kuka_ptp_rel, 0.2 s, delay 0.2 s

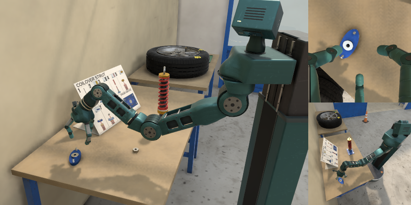R joints 18 54 73 13 -83 160, 676 -174 809, 10 -6 -99, -99 -7 -10, 77, tips 0 -47 152, 41 23 152, -41 24 152. Torso joints 437. Base. Camera 408 874 1450, -4 -91 -41, -100 4 2

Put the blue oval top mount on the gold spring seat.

PTP_REL {A1 -0.40, A2 1.51, A3 -6.91, A4 0.38, A5 4.06, A6 -0.81}
GRIP(77.8)
